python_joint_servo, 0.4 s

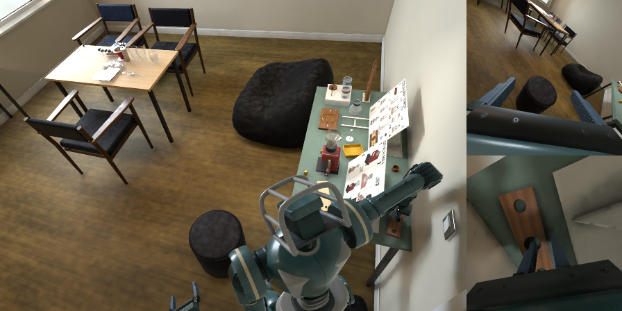R joints 3 110 -80 98 136 -17 7, 118 -607 769, 1 0 -100, 78 63 1, 28. L joints -40 0 68 114 102 -68 125, 200 488 864, 93 -11 -35, 1 -95 32, 110. Torso joints 394. Base. Camera -302 267 2224, 63 -16 -76, -39 -91 -13
right.servo_j([0.045, 1.929, -1.389, 1.716, 2.376, -0.303, 0.129])
right.gripper.move(0.028)
left.servo_j([-0.696, 0.005, 1.180, 1.986, 1.783, -1.192, 2.177])
left.gripper.move(0.110)
torso.move(0.394)
base.move(0.000, 0.000, 0.000)

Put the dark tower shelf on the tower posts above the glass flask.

right.servo_j([0.023, 1.881, -1.379, 1.685, 2.353, -0.283, 0.148])
